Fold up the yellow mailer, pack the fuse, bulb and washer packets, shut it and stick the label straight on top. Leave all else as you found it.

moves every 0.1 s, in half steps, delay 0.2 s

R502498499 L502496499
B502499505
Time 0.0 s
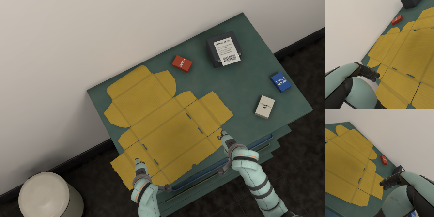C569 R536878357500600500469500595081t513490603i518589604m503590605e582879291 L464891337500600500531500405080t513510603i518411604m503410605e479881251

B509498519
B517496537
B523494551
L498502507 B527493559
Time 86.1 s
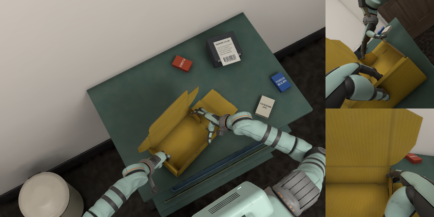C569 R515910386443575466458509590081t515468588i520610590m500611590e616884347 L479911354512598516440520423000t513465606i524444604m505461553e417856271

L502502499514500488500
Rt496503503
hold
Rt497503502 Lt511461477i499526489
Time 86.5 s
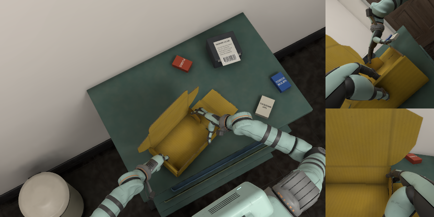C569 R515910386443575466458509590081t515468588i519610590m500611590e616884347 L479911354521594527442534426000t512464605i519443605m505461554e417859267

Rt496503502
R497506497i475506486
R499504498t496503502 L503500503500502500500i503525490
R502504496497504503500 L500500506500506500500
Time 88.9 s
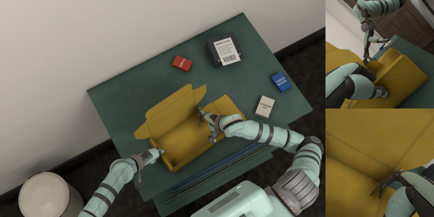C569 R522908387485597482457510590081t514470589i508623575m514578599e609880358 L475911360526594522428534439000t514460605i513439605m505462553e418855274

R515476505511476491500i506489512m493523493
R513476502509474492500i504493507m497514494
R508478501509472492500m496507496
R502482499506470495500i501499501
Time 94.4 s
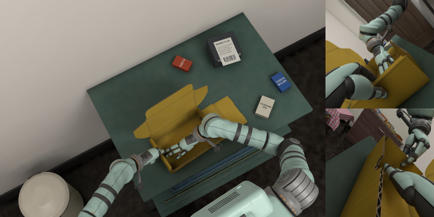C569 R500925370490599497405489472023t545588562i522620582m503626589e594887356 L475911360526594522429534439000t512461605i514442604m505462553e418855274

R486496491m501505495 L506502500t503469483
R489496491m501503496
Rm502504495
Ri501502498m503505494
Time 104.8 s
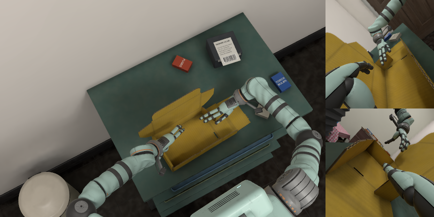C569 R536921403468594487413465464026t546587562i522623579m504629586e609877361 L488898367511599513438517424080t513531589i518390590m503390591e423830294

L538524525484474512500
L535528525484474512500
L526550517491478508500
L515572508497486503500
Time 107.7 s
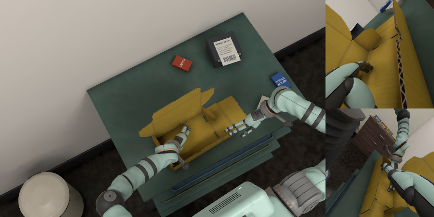C569 R560896382490599497405490470026t546587562i522623579m504629586e642854348 L497924374500600501458501409080t513532588i518390590m504386589e440850304

Rt503499501i500498502m500499501
Rt516484510i497491510m499485511 Lm501517508
Rt518460525i493482517m499441518 Lm501518508
Rt500436537i492474520m501415492 Lt502498503
Rt464423534i493475516m502428468 Lm501519509
Rt454437520i497482509m503463463 Li500501501
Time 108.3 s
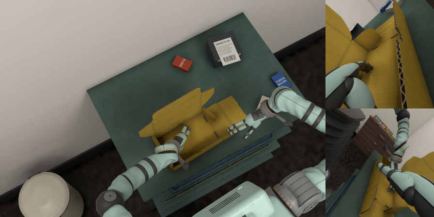C569 R560895382490599497405490470024t563565577i518611591m502592604e642854348 L497924374500600501458501409080t513532588i518391590m503386589e440850304

Rt463461505 Lt501497503m501520509
Rt482481497m500498493
Rt489492497m500499495 Li500500501
Rt493496499m500500496 Lm500520509
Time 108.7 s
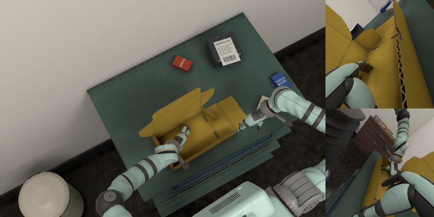C569 R560895382490599497405490470057t519493605i513589604m505537567e642854348 L497924374500600502458502409080t513532588i518391590m504388590e440850304

hold
hold
hold
hold
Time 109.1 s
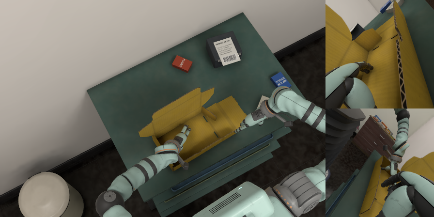C569 R560895382490599497405490470061t512489603i513589604m505537563e642854348 L497924374501600502458502409080t513532588i518390590m504389590e440850304

hold
Lt501496504i500500499m501520509
hold
hold
Lm500520509
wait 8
Lt501495505
hold
R502514499502498499500t500508501i499492500
R510550496503492495500t500512498i499484492
R517580496503490492500t500515492i500483488
R513592499502492493500t500512487i500489488
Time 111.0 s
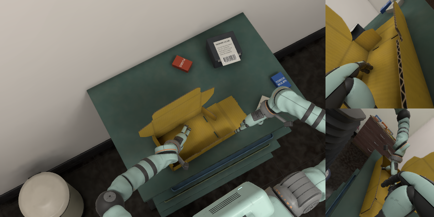C569 R561899382491600498406491469054t513493604i513584604m505537563e641856347 L497924374500600502458502409080t513532589i518390590m504389590e440850304

R499586511t500509489i500498494e471554494 Lm500521509
R482564534t500503494i500499498e457550514
R465540551t500501500e447538533
R451516553t500503501i501494499m500500498
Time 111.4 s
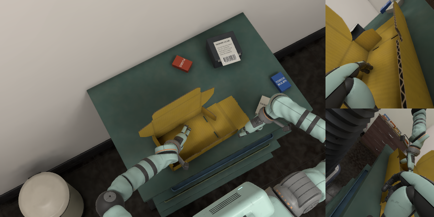C569 R563918384495600498407494464032t513509592i513569592m505537563e635867347 L497924374500600502458502409080t513531589i518390590m503389591e440850304

R442502543502500499500t500507500i501491498m500500497
R433498527t500499499i500501500m500500501
R430496508t500499498m500500501 Lm500520509
R433494487i499507501
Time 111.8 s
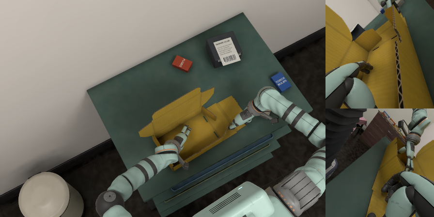C569 R550922395495600498407495463024t513513592i514563590m505537561e623872356 L497924374500600502458502409080t513531589i518390590m503389591e440850304

R441494469i499505500
R453496459
R466498452
R481498453
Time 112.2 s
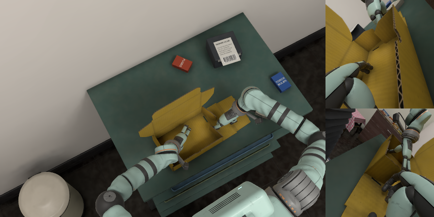C569 R537921389496600498407495464030t513511591i513570591m505537562e617875358 L497924374501600502458502409080t513531589i518390590m503389591e440850304

R492500457
R497500463i500499500 Lt501495504
R502498472e508508485
R501498486 Lm501520509
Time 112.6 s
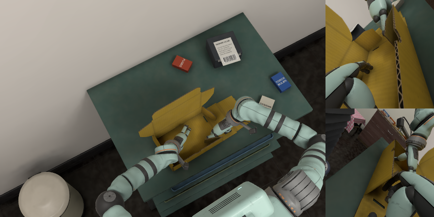C569 R534921380495600498407495464031t513510591i513571591m505537562e619876355 L497924374501600502458502409080t513531589i518390590m503389591e440850304

R500500503i500499500 Lt501494505
R498500525i500499500
R501498544
R511496552i500499500
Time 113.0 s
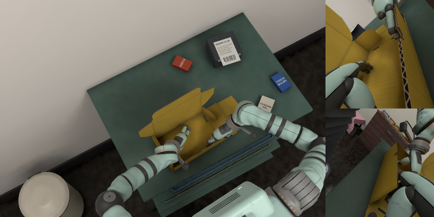C569 R534922379495600498407495464030t513510591i513570591m505537562e618877355 L497924374501600502458503409080t513531589i518390590m504389591e440850304

R522498553i500499500
R531498545 Lt500494505m500520509
R538498544
R545498551
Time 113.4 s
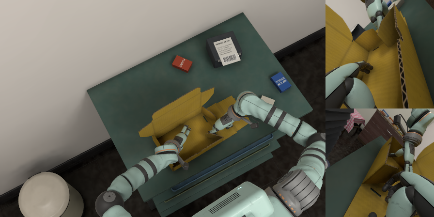C569 R538922390495600498407495464030t513510591i513569591m505537562e618874358 L497924375501600502458503409080t513531589i518390590m504389591e440850304

R534500560
R497500564
R467498547
R461496507
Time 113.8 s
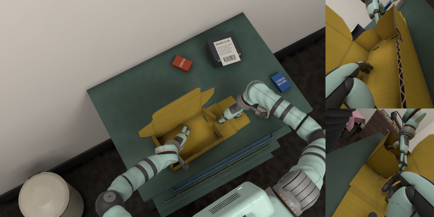C569 R545922402495600498407494464029t513510591i513568591m505537562e615872363 L497924374501600503458503409080t512531589i518390590m503389591e440850304

R462498475
R461498468
R473498478 Lm500520508
R501498502
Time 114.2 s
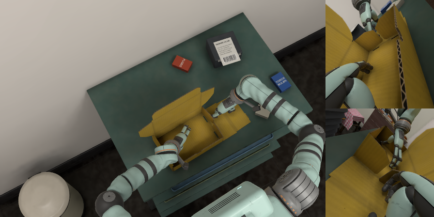C569 R537922403495600498407495464029t513510591i513568591m505537562e610873364 L497924374501600503458503409080t513531589i518390590m504389591e440850304

R533494519498500504500 Lt501494506
R558486529495500512500
R571478533492500518500
R576474535491500521500
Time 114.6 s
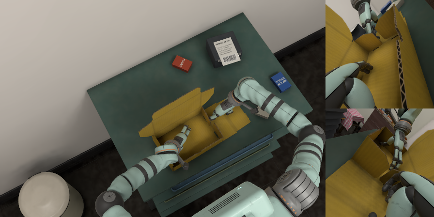C569 R540921404493600497407492464029t513510591i513568591m505537562e613872363 L497924375501600502458503409080t513531589i518390590m504389591e440850304

R563478530493500517500
R532488515497500508500 Lt501494505
hold
R498498501
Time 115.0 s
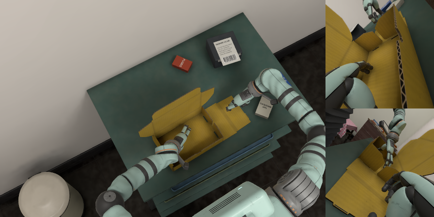C569 R554916411479597492409478465029t513510591i513568591m505537562e618869363 L497924374500600502458502409080t513531589i518390590m503389591e440850304

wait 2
R499498498
R499500498
R499516498500500497500
R496536498502500493500
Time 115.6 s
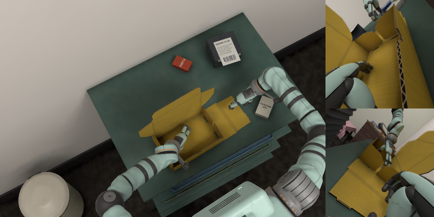C569 R555916411479597492409478465029t513510591i513568591m505537562e618869363 L497924374500600502458502409080t513531589i518390590m503389591e440850304

R495534497 Lm500519508
R493520495
R490508495
R486502491
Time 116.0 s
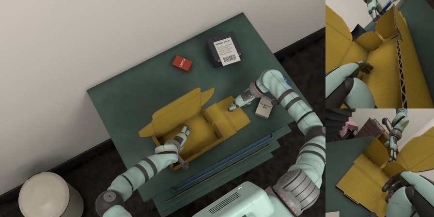C569 R554923410482598493409480464030t513510591i513568591m505537562e615872362 L497924374501600502458502409080t513531589i518390590m503389591e440850304

R488498492496500511500 Lt501494504
R493492495491500526500 Lm501519507
R496488498486500533500
R496484498487500530500 Lt501494505
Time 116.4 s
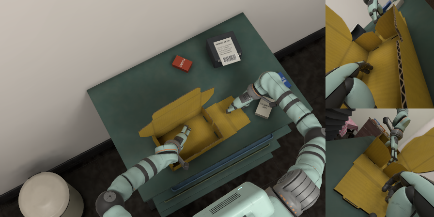C569 R552922409477597491410475465031t512509591i513568591m505537562e615873361 L497924374500600502458502409080t513531589i518390590m503389591e440850304

R495474497490500522500t501502499
R492466494493500514500 Lm501517508
R484458490
R474452485500500500500t500503499 Lm501515508
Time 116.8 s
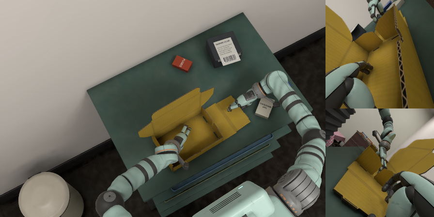C569 R552918409459590484416456467031t513508591i513568591m505537562e614874361 L497924375501600503458503409080t513531588i518390590m503392591e440850304

R462454478502500496500
R454460471503500492500t500503499 Lt502494506m502514508
R465476478t500503499 Lm502513508
R486496493499500498500 Lm503513508
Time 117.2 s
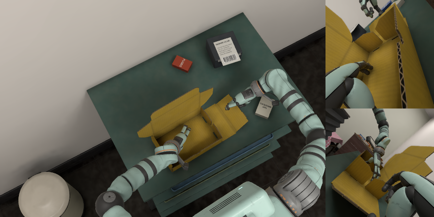C569 R545907405462591486415459467030t513510591i513568591m505537562e618871361 L497924374501600503459503409080t512531589i518390590m502392591e440851304

R517516514 Lm503513508
R545532530t500499500 Lm502512507
R548546530t500498501 Lt502494504
R535556522
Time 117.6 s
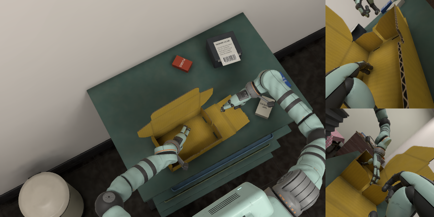C569 R547909406462591485415460467028t513512590i513568591m505537562e617872361 L497924374501600503459503409080t513531590i518390590m503391592e440850304

R516548510 Lm502511507
R499528498
R480512489 Lm502510506
R467500481 Lt501495505m502509506
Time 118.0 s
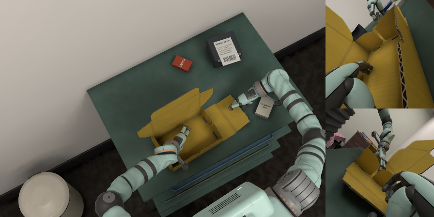C569 R552920409462591485415459467029t513510591i513568591m505537562e613874361 L497924374501600503459503409080t513531589i518390590m503392592e440851304

R471484482498500504500
R482468489498500510500 Lm502508506
R484466490497500508500
R477472486497500505500t499500500
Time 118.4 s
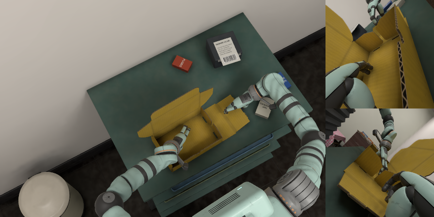C569 R547917406459590485416456467030t513510591i513568591m505537562e614875359 L497924374501600503459503409080t513531589i518390590m503391592e440850304

R473474484500500500500 Lm502507505
R470472484504500489500 Lt502495504
R466462482509500479500 Lm502506505
R459450477510500475500t499500499
